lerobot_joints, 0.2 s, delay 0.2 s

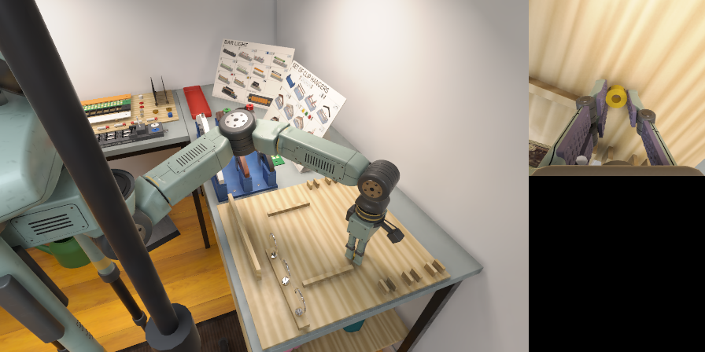R joints -27 103 93 88 76 88 8, 764 -163 29, 0 0 -100, 92 39 0, 24. Torso joints 602. Base. Camera 376 -520 681, 27 73 -63, 93 -37 -3
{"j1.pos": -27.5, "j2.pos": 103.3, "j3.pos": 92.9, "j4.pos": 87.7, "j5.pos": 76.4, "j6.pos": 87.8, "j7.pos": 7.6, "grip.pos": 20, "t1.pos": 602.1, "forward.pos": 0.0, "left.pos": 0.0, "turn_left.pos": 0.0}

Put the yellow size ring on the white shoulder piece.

{"j1.pos": -28.7, "j2.pos": 104.3, "j3.pos": 92.0, "j4.pos": 88.7, "j5.pos": 75.6, "j6.pos": 88.5, "j7.pos": 7.8, "grip.pos": 1, "t1.pos": 602.2, "forward.pos": 0.0, "left.pos": -0.1, "turn_left.pos": 0.0}
